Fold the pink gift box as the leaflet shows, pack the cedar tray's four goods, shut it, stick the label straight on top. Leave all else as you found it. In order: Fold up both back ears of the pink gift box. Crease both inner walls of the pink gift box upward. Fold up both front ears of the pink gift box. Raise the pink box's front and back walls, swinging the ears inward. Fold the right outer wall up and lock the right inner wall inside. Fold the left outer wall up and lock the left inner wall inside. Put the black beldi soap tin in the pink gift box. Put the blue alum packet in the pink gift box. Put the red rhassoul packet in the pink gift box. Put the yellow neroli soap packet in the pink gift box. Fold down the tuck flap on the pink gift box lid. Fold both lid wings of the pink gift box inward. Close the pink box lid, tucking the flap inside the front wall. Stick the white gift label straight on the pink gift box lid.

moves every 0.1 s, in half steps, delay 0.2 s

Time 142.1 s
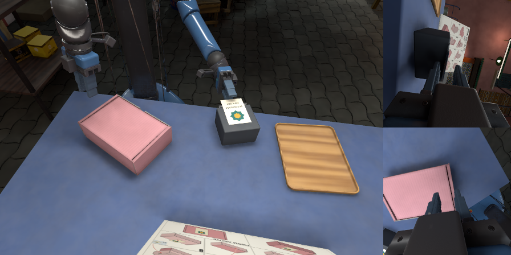C550 R422611382489598487420500560030e396576459 L536633397517500401500400500030e490586509

hold
L499500502500500500470
hold
L500500500
hold
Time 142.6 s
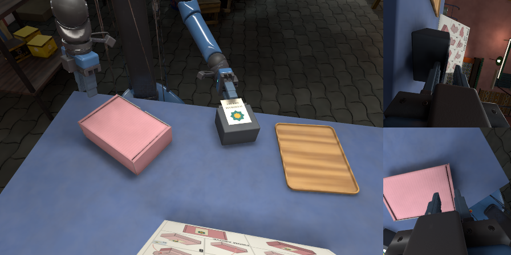C550 R422611382489599487420500560030e396576459 L536633396517500401500400500030e490586508

hold
hold
hold
hold
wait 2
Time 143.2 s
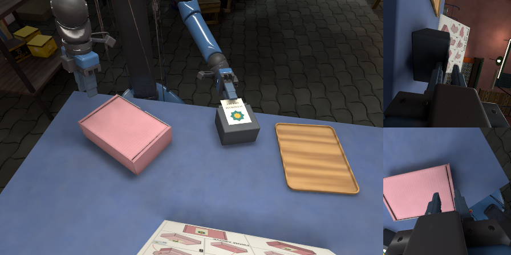C550 R422611382489598487420500560030e396576459 L536633396517500401500400500007e491586508

hold
hold
hold
hold
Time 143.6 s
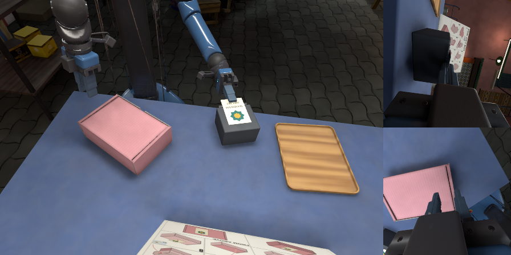C550 R422611382489599486420500560030e396576459 L536633396517500401500400500000e491586508

L500500500
hold
L500500500
hold
